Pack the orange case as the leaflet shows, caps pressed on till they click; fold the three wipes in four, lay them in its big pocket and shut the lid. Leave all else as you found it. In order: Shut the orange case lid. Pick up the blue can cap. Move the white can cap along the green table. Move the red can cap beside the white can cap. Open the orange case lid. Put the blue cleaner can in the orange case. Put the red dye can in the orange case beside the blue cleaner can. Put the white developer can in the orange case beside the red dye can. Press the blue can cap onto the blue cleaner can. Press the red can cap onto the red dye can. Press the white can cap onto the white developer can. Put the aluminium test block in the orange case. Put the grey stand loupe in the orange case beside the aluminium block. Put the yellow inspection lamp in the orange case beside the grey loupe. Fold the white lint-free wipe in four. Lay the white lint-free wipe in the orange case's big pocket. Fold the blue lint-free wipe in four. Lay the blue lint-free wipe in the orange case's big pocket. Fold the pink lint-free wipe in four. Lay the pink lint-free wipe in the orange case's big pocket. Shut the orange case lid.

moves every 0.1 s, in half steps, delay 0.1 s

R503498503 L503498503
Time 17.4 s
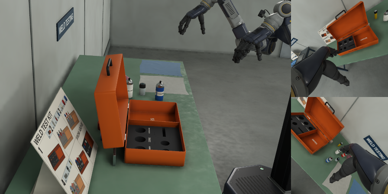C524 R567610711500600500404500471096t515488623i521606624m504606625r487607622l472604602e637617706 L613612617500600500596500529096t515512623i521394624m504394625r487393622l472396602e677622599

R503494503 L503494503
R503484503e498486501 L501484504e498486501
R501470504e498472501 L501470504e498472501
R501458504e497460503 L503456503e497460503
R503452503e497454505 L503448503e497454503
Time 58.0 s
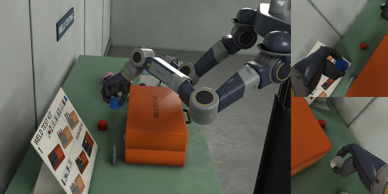C524 R481692686500600500413500450036t515521624i524571625m506571626r490542556l478541551e560646653 L480653580499600500591501459036t515479624i524428625m506428625r490457556l478458551e554622514

R520498515500508500500 L540486423499482498500e539504450
R523500512500508500500 L540490423499482498500e542504450
R523500509500508500500e508508488 L539494421500482500500e545508454
R524500506500508500500e507506486 L537498422500484500500
R522498505500508500500 L537502422499484498500t501484497i499509498m500508498
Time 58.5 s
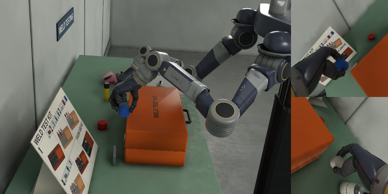C524 R487692690500600500409500458036t515521624i524571625m506571626r490542556l478541551e563649651 L492651557499600500597501477036t515479624i523428626m506428625r490457556l478458551e570626497

R522500505502510499500 L537506422500484497500t501487497i500507498m500506498
R523500502500510500500 L538508424502484499500
R524500504500508500500 L538510424500484500500
R524500501500508500500 L537510422499484498500i499507499e559512474
R524502501500508500500 L537508422499484498500e558508475
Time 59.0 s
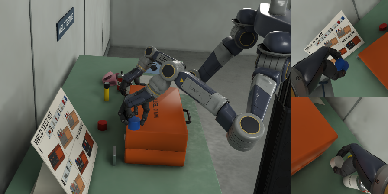C524 R493692691500600500406500465036t515521624i524571625m506571626r490542556l478541551e566652648 L500653537499600501600501491037t515480624i524428625m506428625r490457556l478458551e583631490

R523504502500508500500 L537508422500484500500e560512481
R523506502500508500500 L538508424500484500500e559514487
R523508502500508500500 L538508424499484498500e559514490
R520514502500508500500 L537508422499484498500e556510492
R513516503 L535508427500484500500e553510495
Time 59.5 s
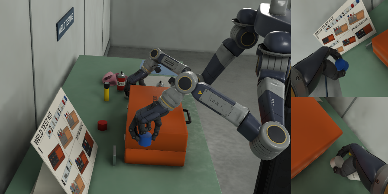C524 R498694691500600500404500472036t515521624i524571625m506571626r490542556l478541551e571656645 L510655516500600500600500506037t515480624i524428625m506428625r490457556l478458551e600634486

R507518502500502500500 L533508436500486500500e544506497
R503516500 L526506450499488498500
R500512500 L517504465497492500500
R501508502 L511502478498496501500
L506500492500498500500
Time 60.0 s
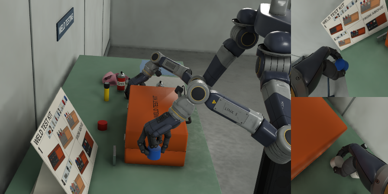C524 R499698691500600500403500474036t515521624i524571625m506571626r490542556l478541551e574658645 L517658501500600500599500517037t515480624i524428625m506428625r490457556l478458551e612636485

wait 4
R501500502
L503498503
hold
hold
L501498502
hold
R501502502
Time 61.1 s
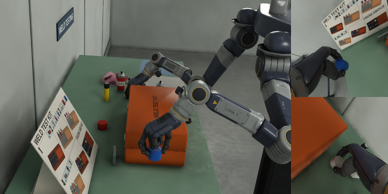C524 R499698691500600500403500474036t515521624i524571625m506571626r490542556l478541551e574658645 L517658501500600500598500518037t515480624i524428625m506428625r490457556l478458551e613636485

R501510502
R504516502
R504518502
R501516502
R501514502
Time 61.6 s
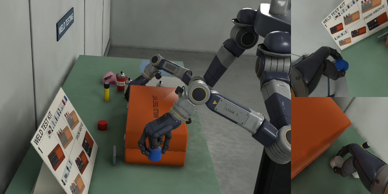C524 R499702691500600500403500474036t515521624i524571625m506571626r490542556l478541551e574658645 L517657501500600500598500518037t515480624i524428625m506428625r490457556l478458551e613636485

R501508502t502519496m500488496r500501500
hold
hold
Rt501510498i499495499m499494498
Rt500501500i500501500m499500500r500499500
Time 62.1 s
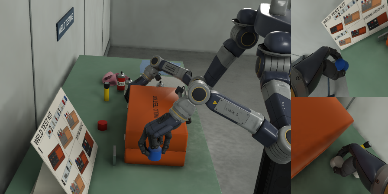C524 R499703692500600500403500474036t516520624i524570625m507571625r490543556l478541551e575659646 L517658501500600500598500518037t515480624i524428625m506428625r490457556l478458551e613636485

R503500500t500499500i500502500m500502500
Rt500498500i500503500m500503500
Rt500497500i500504500m500504500
Rt500493500i500508500m500508500r500499502l500499501
Rt499489500i500512500m500512500r500499506l501497503
Rt499492500i500509500m500509500r500499505l501498505
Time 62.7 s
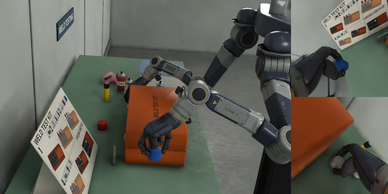C524 R499704691500600500403500474050t516514625i524578626m506578626r490541557l478541552e575659645 L517658501500600500598500518037t515480624i524428625m506428625r490457556l478458551e613636485

Rt499496500l501499503
Rr500500502l500500502
Rr500500502l500500502
hold
Rr500500502
Rr500500502l501500502
Rr500500502
R501488502t500499500i499501500m500501500r500500502
R501468502l500500501
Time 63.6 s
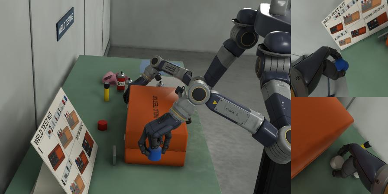C524 R499704691500600500403500474063t515508625i524585626m506585626r490540565l479539558e575659645 L517658501500600500598500518037t515480624i524428625m506428625r490457556l478458551e613636485

R500444500i500501500
R500422500
R498410501e467474498
R498408501e462470498
R497410500e463468502
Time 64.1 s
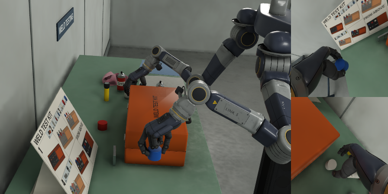C524 R499685691499600500403500474064t515507625i524586626m506586626r490540566l479539559e568654645 L517657501500600500598500518037t515480624i524428625m506428625r490457556l478458551e613636485

R496410498e463468505
R488418486e467468498
R475432466500502500500e473470486
R461452447500504500500
R451474434499506498500
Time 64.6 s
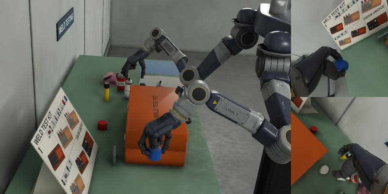C524 R495665688500600501403500475064t515507625i524586626m506586626r490540566l479539559e562647644 L517657501500600500598500518037t515480624i524428625m506428625r490457556l478458551e613636485

R447490430500506500500
R447496430500506500500
R447494430498506501500
R447494430
R450496430501504502500
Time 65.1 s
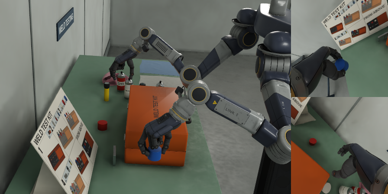C524 R481661669500600500402500480064t515507625i524586626m506586626r490540566l479539559e560643636 L517658501500600500598500518037t515480624i524428625m506428625r490457556l478458551e613636485

R448496431501506502500e493476472
R450498427498506501500
R457504424498506501500
R467514423 L503498503
R480526423
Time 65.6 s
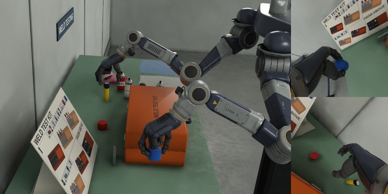C524 R467661648500600500401500485064t515507625i524586626m506586626r490540566l479539559e558638629 L517658501500600500598500518037t515480624i524428625m506428625r490457556l478458551e613636485

R491540427
R499556436
R503568451
R503578472
R503582487e515520503
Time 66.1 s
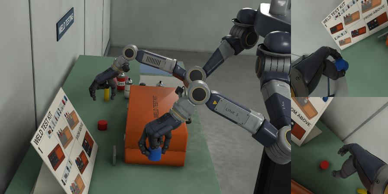C524 R463676628500600500401500485064t515507625i524586626m506586626r490540566l479539559e564642625 L517658501500600500598500518037t515480624i524428625m506428625r490457556l478458551e613636485

R502576499e511514504
R501560502
R503542503
R503524503
R503508503
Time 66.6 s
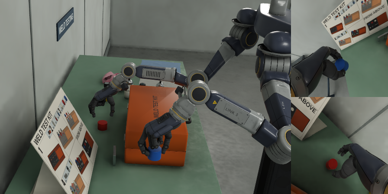C524 R463692627500600500401500485064t515507625i524586626m506586626r490540566l479539559e566645626 L517657501500600500598500518037t515480624i524428625m506428625r490457556l478458551e613636485

hold
hold
R504506502500502500500t500501500m500499500
R504512502t501508500i499496500m500496499r500500499l500500499
R506518501t500502500i500499500m500499500r500499500l500500501
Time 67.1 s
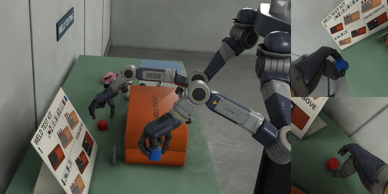C524 R463695628500600500401500486064t515507625i524586626m506586626r490540566l479539559e566645627 L517658501500600500598500518037t515480624i524428625m506428625r490457556l478458551e613636485

R504522502t501509500i500495500m500495500r500500499l500501499
R504524502t500499500i500499500m500499500r500500501l500500501
R504522502
R506520501i500501500m500501500
R504518502m500501500
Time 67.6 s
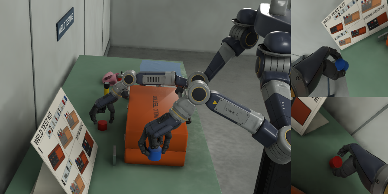C524 R464701628500600500401500486056t515512625i524582626m506582625r490540566l478539560e567647628 L517658501500600500598500518037t515480624i524428625m506428625r490457556l478458551e613636485

R503514500
R504510502
hold
hold
R501498502
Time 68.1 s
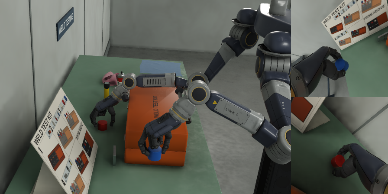C524 R464704627500600500401500486057t515511625i524583626m506583625r490540566l478539560e567648628 L517657501500600500598500518037t515480624i524428625m506428625r490457556l478458551e613636485

hold
Rt500504500i500496500m500496500
Rt500505500i500495500m500495500
Rm500495500
Rt500504500i500495500m500495500
Rt500504500i500495500m500495500
Rt500504500i500495500m500495500
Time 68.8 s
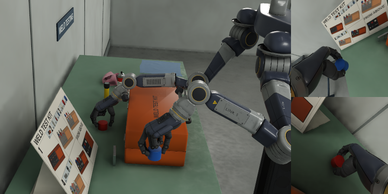C524 R464704627500600500401500486046t515516625i524577626m506577625r490540566l478539560e567647628 L517657501500600500598500518037t515480624i524428625m506428625r490457556l478458551e613636485

Rt500504500i500494500m500495500
Rt500501500i500494500m500495500
Ri500499500m500499500
Rt500509498i500497499m500497499r500500499l501500499
Rt501518496i499495498m500495498r500500497l501500497
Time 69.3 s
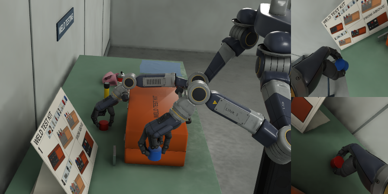C524 R464704627500600500401500486040t515517625i524572626m506572626r490540566l478539560e567647628 L517658501500600500598500518037t515480624i524428625m506428625r490457556l478458551e613636485

Rt501523495i499491498m500491497
Rt501520496i499490498r500500497
Ri499489498m499489497r500500497l501501497
Rt502519496
Rr500500497
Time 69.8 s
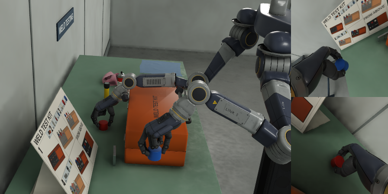C524 R464704627500600500401500486036t515521624i524571625m506572625r490540562l479539556e567647628 L517658501500600500598500518037t515480624i524428625m506428625r490457556l478458551e613636485

Rm500490497r500500497l500500498
R501494502
R501478502r500501497l500500498
R501456502
R504432502
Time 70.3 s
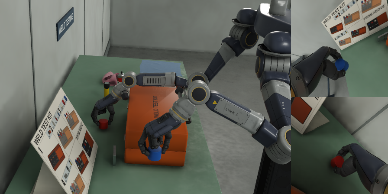C524 R464701627500600500401500486036t515521624i524571625m506572625r490541558l479540553e567647628 L517658501500600500598500518037t515480624i524428625m506428625r490457556l478458551e613636485

R504416502r499501499l500501499
R503410500
R501408502e483472483
R503410503r500501499l500501499e480468483
R504410505
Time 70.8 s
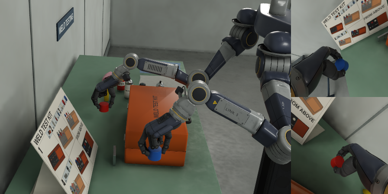C524 R464678627500600500401500486036t515521624i524571625m506572625r490542557l479541552e566644624 L517658501500600500598500518037t515480624i524428625m506428625r490457556l478458551e613636485

R513416518
R521426535
R532450557
R542472572
R547488578
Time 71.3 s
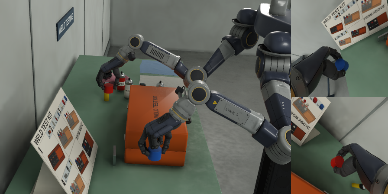C524 R470660636500600500401500487036t515521624i524571625m506572625r490542556l478541551e563639623 L517658501500600500598500518037t515480624i524428625m506428625r490457556l478458551e613636485

R547494578e503514516
R547496581e501510517
R547496578
R547496578 Lt500487497i499508498m501506498
R550496578
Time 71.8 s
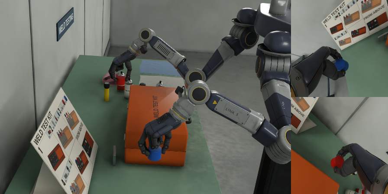C524 R482658657500600500401500486036t515521624i524571625m506572625r490542556l478541551e564644628 L517657501500600500598500518037t515480624i524428625m506428625r490457556l478458551e613636485

R554496575500498500500
R560500569
R567502562499496498500
R572504555e505514519
R575504552500496500500e507514518
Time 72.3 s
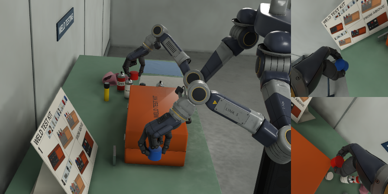C524 R498658676500600500401500484036t515521624i524571625m506572625r490542556l478541551e565648636 L517657501500600500598500518037t514480624i524429625m507428625r490457556l478458551e613636485

R576506551500496500500 Lt502486498
R576508551502496499500
R573514551500496497500
R564532543499496498500
R551554533
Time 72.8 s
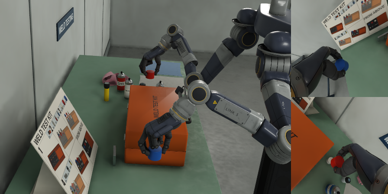C524 R518661689499600500402500481036t515521624i524571625m506572625r490542556l478541551e568653642 L517657501500600500598500518037t515481624i524429625m507429625r490457556l478458551e613636485

R529572520500498500500e543530498
R513582510e546528490
R504588502e551528489
R503588500e550526492
R503580500500500500500e543522495
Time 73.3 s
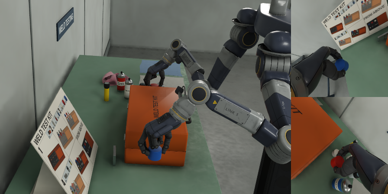C524 R523682693500600500402500479036t515521624i524571625m506572625r490542556l478541551e580661642 L517657501500600500598500518037t515481624i524429625m507429625r490457556l478458551e613636485

R503568500e534516497
R501550502
R501534502
R501518502
hold
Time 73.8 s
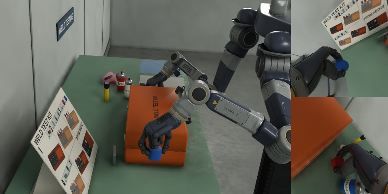C524 R523697693500600500402500479036t515521624i524571625m506572625r490542556l478541551e589665641 L517657501500600500598500518037t515481624i524429625m507429625r490457556l478458551e613636485

hold
hold
R503502495500506500500 Lt503485498m499505499
R502508490500510500500
R503514487500512500500
R501518489500514500500
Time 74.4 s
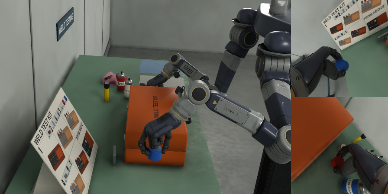C524 R523698692500600500401500483036t515521624i524571625m506572625r490542556l478541551e591666640 L517657501500600500598500518037t516480625i524428625m507428625r490457556l478458551e613636485

R502520493 Lt500486497m500506498
R502520499
R501516502
R501510502
R503504500t503520496i498490498r500501499
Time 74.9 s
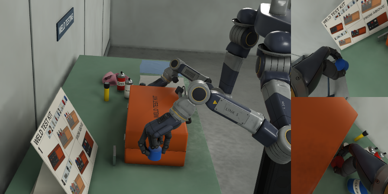C524 R523704690500600500401500489036t515521624i524571625m506572625r490542556l478541551e597668640 L517657501500600500598500518037t516480624i524428625m507428625r490457556l478458551e613636485

hold
hold
hold
Rt501510498i500495499m500495498
Rt499500500i501500500m501500500
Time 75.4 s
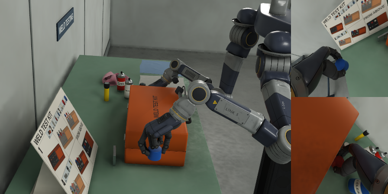C524 R523704690500600500401500489036t517521625i523571625m506572625r490543556l478542551e597668640 L517657501500600500598500518037t516480624i524428625m507428625r490457556l478458551e613636485

Rt500498500i500501500m500502500
Rt500498500i500503500m500503500
Rt500497500i499504500m499504500
Rt500493500i500509500m500507500r500499502l500499501
Rt499491500i500510500m500509500r500498506l501498505
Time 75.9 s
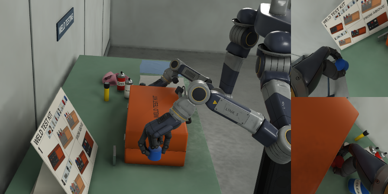C524 R523704690500600500401500489044t516517625i523575626m506576625r490543556l478542551e597668640 L517657501500600500598500518037t516480624i524428625m507428625r490457556l478458551e613636485

Rr500499504l500499504
Rt499497500r500498504l500499503
Rr500499505l500499504
Rm500501500l501499504
Rr500500504l501500504
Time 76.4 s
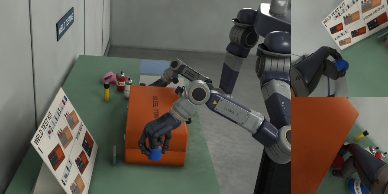C524 R523704690500600500401500489060t515509625i524584626m506584625r490540563l478539557e597668640 L517657501500600500598500518037t516480624i524428625m507428625r490457556l478458551e613636485

hold
hold
R501480502
R501458502 Lt499486497
R503438500e470488492
R503426500e458484490
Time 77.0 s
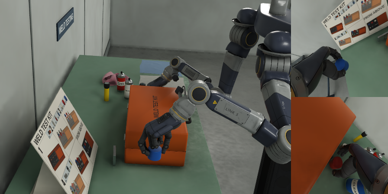C524 R523698690500600500401500489060t515509625i524584626m506584625r490540566l479539560e594667639 L517657501500600500598500518037t515480624i524428625m507428625r490457556l478458551e613636485

R504420499e454482494
R507418499e452482498
R509418498e452480501
R509420498e452476501
R509428498e454476504
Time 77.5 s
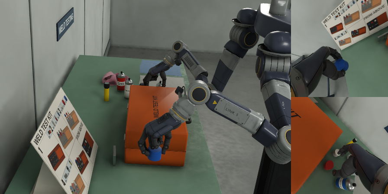C524 R524676689500600500401500489060t515509625i524584626m506584625r490540566l479539560e581661638 L517658501500600500598500518037t514480624i524428625m507428625r490457556l478458551e613636485

R509438498e460478505
R506454498 Lt502486498i499507499
R504468499
R503482500
hold
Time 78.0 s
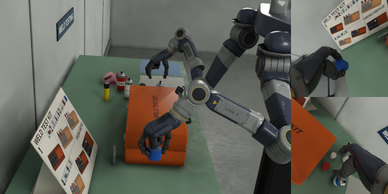C524 R526663688500600500401500489060t515509625i524584626m506584625r490540566l479539560e575657640 L517657501500600500598500518037t515480624i524428625m507428625r490457556l478458551e613636485

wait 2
Rt500499500i500501500
Rt500495501i499507501m500503501r500500503l500499501
Rt500487500i498511501m499511501r499502527l501497513
Rt500482499i498517499m498518500r496527551l499509537
Rt500484497i498515497m498518499r497555551l495541547
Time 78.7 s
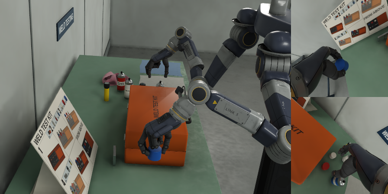C524 R526662688500600500401500489071t515504625i523591627m506588626r490539572l479538562e574657640 L517657501500600500598500518037t515480625i524428625m507428625r490457556l478458551e613636485

Rt500490498i499510498r498559530l491561531
Rr501542507l494553508
Rr501520498l498528495
Rr500509498l501511496
B497502500
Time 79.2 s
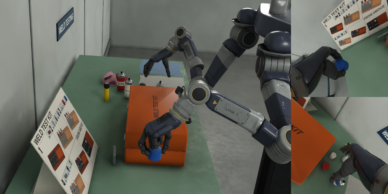C524 R526662688500600500401500489096t515488623i521606624m504606625r488603623l472598605e574657640 L517657501500600500598500518037t515480625i524428625m507428625r490457556l478458551e613636485

Rl500504498 B487507500
B473513501
B461519501
B454524502
B450525502
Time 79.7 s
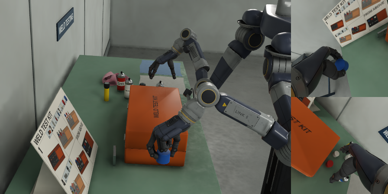C524 R538662682500600500401500489096t515488623i521606624m504606625r487607621l472604602e589657632 L530657495500600500598500518037t515480625i524428625m507428625r490457556l478458551e629636477

B452524501
B458521501
B468516501
B481509501
hold
